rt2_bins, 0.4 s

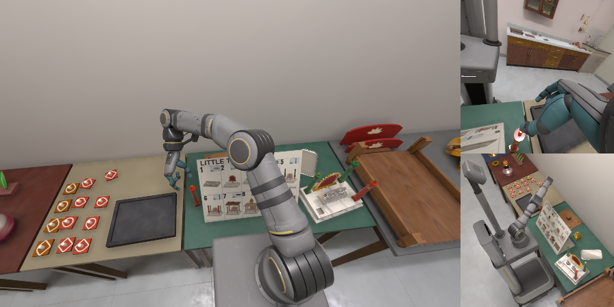R 361 273 225, -26 -36 -89, -78 63 -3, 31, tips 13 9 105, 12 69 105, 6 36 62. Base. Camera 15 151 789, 62 -7 -78, -12 -99 0

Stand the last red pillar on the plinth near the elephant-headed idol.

0 136 119 110 122 137 169 156 128 128 128 128 128 128 128 128 128 128 128 128
